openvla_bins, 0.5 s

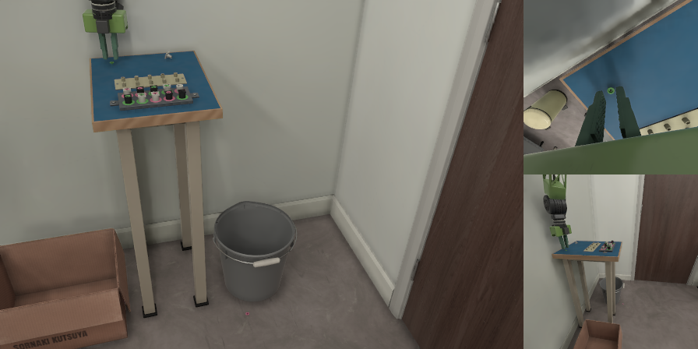R -442 -339 1455, -4 82 58, 100 1 5, 19. Camera 1401, 4 -81 -58

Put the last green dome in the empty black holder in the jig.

128 136 134 128 128 128 46
